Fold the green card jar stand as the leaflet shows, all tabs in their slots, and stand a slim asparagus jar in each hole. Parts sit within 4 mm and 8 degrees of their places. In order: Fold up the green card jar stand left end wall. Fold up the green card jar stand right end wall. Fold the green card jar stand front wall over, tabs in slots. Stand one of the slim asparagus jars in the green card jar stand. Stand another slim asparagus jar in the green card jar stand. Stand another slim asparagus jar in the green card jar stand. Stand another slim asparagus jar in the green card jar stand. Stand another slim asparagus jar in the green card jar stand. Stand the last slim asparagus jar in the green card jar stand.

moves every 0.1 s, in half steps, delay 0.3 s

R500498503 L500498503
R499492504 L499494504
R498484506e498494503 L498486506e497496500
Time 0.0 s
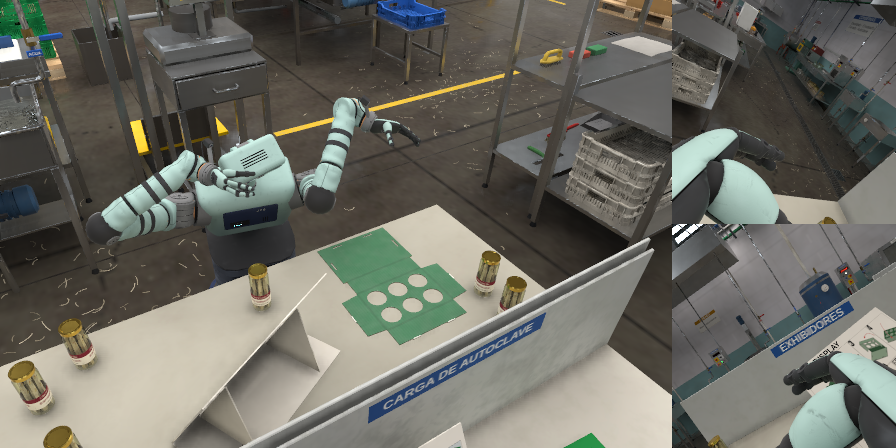C537 R441683540599513510511491401080t513490603i518589604m503590605e340709523 L549675581546526415417481448081t513510603i518411604m503411605e487706555

R499474509498500499500e494482508 L497474508498500499500e495488504
R499464509e492472511 L497466510e494482505
R499458509e489466515 L497460510e493476507
R498454506499500502500e492466514 L498452506e493474510
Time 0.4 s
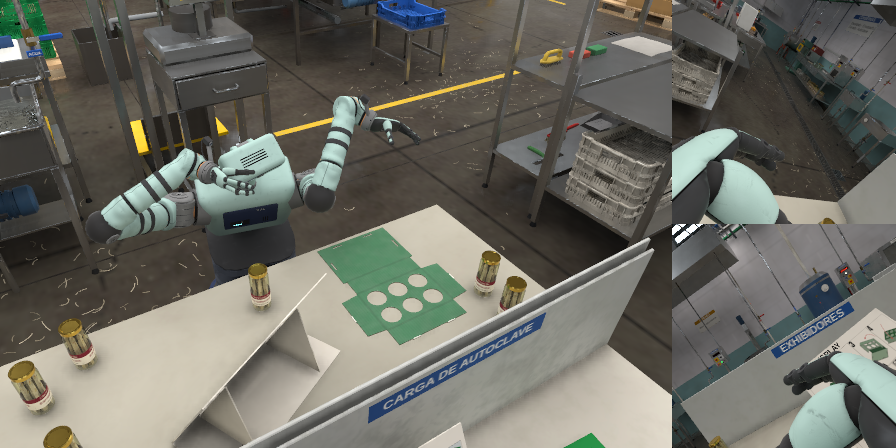C537 R441681540599513510511491401080t513490603i518589604m503590605e340708524 L549673581546526415417481448081t513510603i518411604m503411605e486704556

R499458502e495470511 L499456502499500502500e494478508
R500460500e492468511 L500462500e493478507
R500458503e488462516 L500458503e490474510
R499464504e491468513 L501462506e493480507
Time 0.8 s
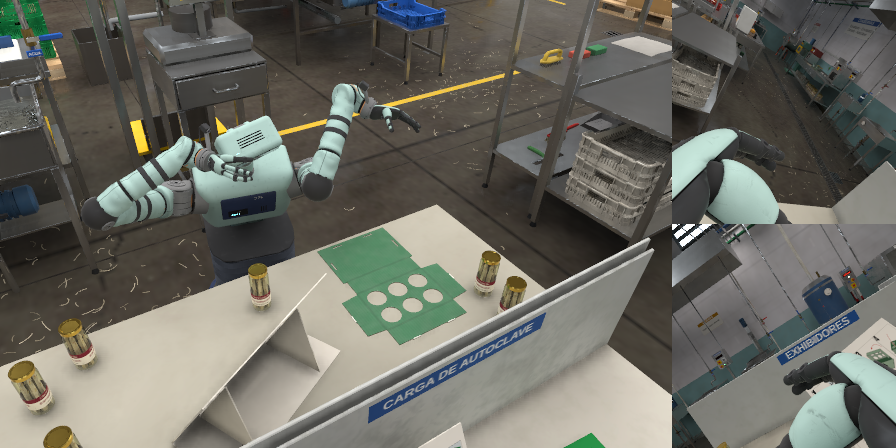C537 R441671542599514510512489401080t513490603i518589604m503590605e338700527 L548663583547525415417481448081t513510603i518411604m503411605e485697558

R499462502e491468513 L500460503e491480509
R502452501498500499500e491458516 L500454500e490472510
R500454503e493460517 L500454503e492474511
R500456503e494462515 L500456503e492474511
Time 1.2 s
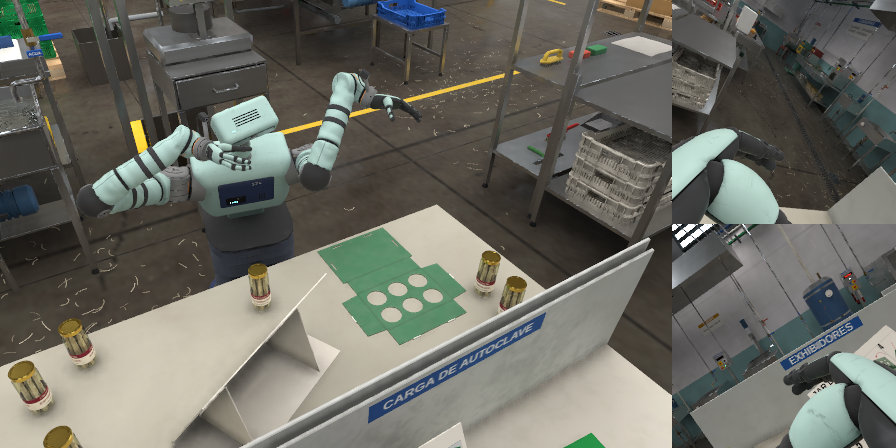C537 R441663542599514510512489401080t513490603i518589604m503590605e336692531 L548655583547525415417480448081t513510603i518411604m503411605e483690561

R500462503e493464513 L499462502e491478509
R500462500e495466514 L500462500e493478510
R500462500e496468512 L502462501e493478510
R499464502e496468512 L500464503e493480510
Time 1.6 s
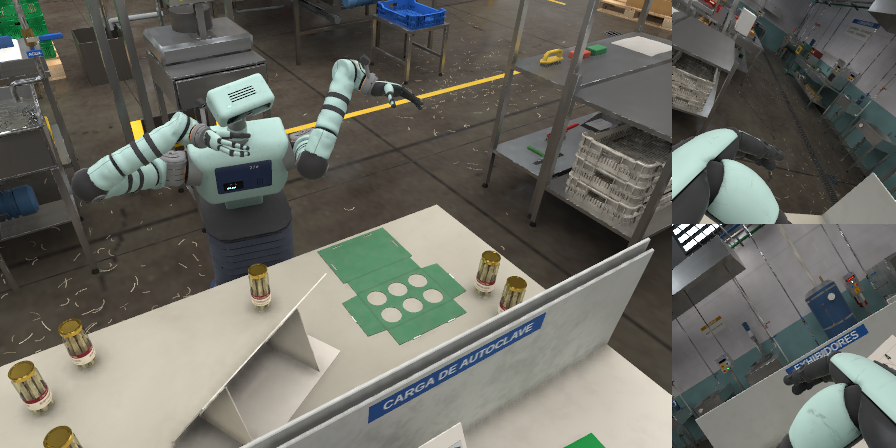C537 R441653542599513510512489401080t513490603i518589604m503590605e334682535 L548645583547525415417480448081t513510603i518411604m503411605e481682564

R500458503e495462514 L500460503e492476511
R500456503e498462513 L500456503e493474513
R502458501e498462513 L499456502e493472513
R500458500e499464512 L500458500e493472513
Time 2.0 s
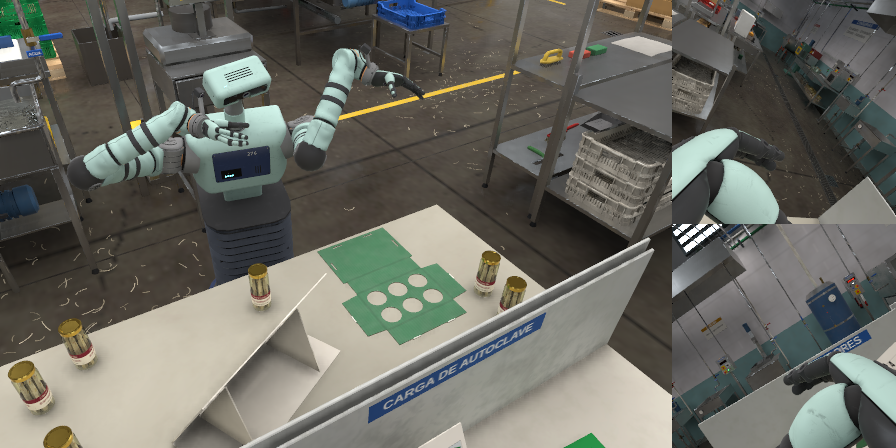C537 R441645542599513510512489401080t513490603i518589604m503590605e332674538 L548637583547525415417480448081t513510603i518411604m503411605e480676567

R498458499502502501500e499466512 L503460500e493474513
R500454500e499460512 L502456501e493470513
R502456501500500500500e499462512 L499456502e493470513
R502458501e497464510 L500458500e493470513
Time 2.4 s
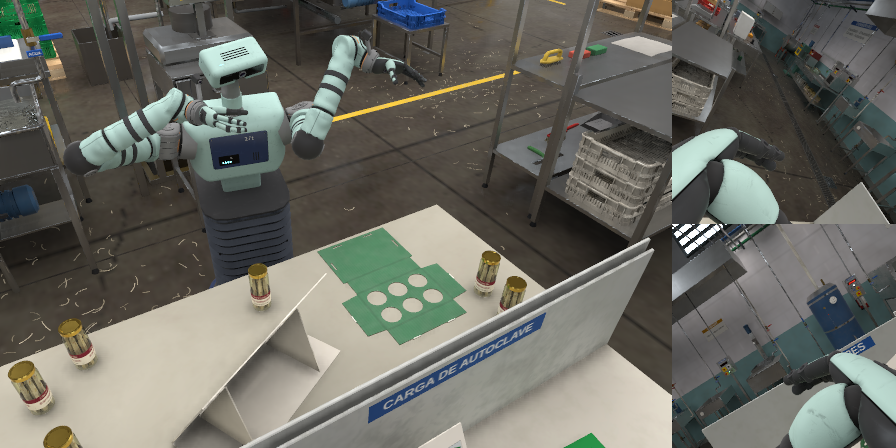C537 R441636541599513510512489401080t513490603i518589604m503590605e332665541 L548628583547525415417480448081t513510603i518411604m503411605e479669570

R500458500e500464510 L502458501e495470511
R500462500e500468507 L500460500501500498500e497472510
R500464500502500501500e500470507 L501464498e496474509
R502466501e501472506 L501468498e496476509
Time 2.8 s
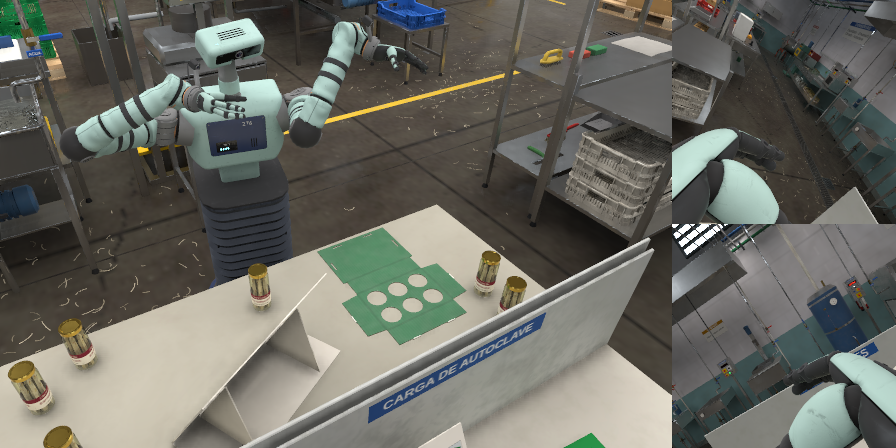C537 R441626541599513510511489401080t513490603i518589604m503590605e331656543 L549619582547525415417480448081t513510603i518411604m503411605e477661573

R502470501e501474506 L502470501e496476509
R500474500e498476506 L500472503e499480509
R500482500e500486503 L499482502502500501500e498488506
L500492500
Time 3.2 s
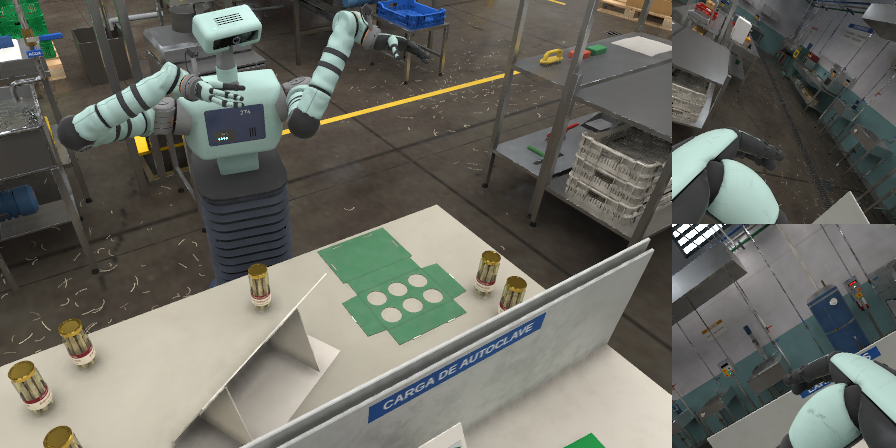C537 R441619540599514510512490401080t513490603i518589604m503590605e331649545 L549611581547525415417481448081t513510603i518411604m503411605e476655575

hold
hold
R502494501
hold
